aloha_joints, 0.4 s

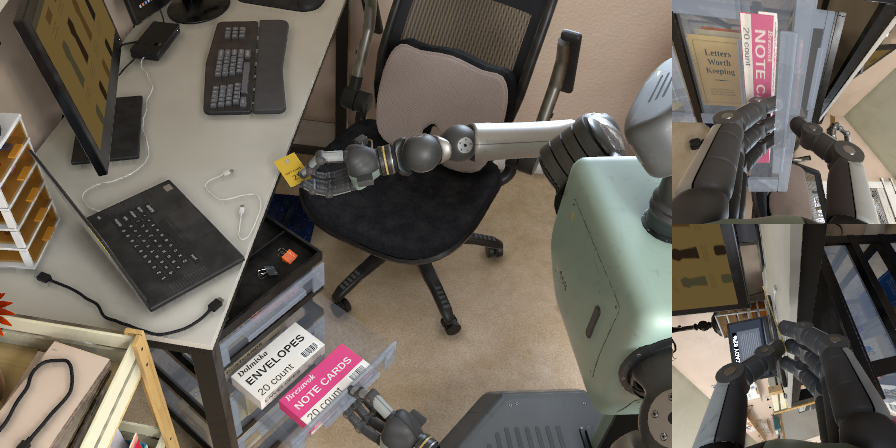R joints 132 132 -142 130 -10 -16 -120, 511 -467 684, 98 1 -22, -22 -1 -98, 0, tips 0 -7 144, 23 3 146, 0 7 147, -23 0 145. L joints 33 17 -120 80 69 -5 -135, 431 -111 433, 73 -69 4, -3 3 100, 7, tips 0 16 143, 23 -9 147, 0 -9 146, -23 -8 146. Torso joints 386. Camera 499 616 1614, -3 -71 -70, -100 4 0
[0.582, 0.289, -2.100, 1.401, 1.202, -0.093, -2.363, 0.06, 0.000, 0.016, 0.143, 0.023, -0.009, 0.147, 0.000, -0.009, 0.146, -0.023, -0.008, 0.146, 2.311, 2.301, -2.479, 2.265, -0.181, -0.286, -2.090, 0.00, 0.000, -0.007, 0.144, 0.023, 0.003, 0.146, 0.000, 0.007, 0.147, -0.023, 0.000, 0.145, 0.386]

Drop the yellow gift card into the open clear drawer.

[0.596, 0.299, -2.105, 1.426, 1.175, -0.119, -2.368, 0.00, 0.000, -0.005, 0.134, 0.023, 0.005, 0.140, 0.000, 0.004, 0.140, -0.023, 0.007, 0.138, 2.287, 2.203, -2.506, 2.399, -0.300, -0.344, -2.002, 0.00, 0.000, -0.001, 0.141, 0.023, 0.001, 0.145, 0.000, 0.001, 0.144, -0.023, 0.001, 0.145, 0.387]
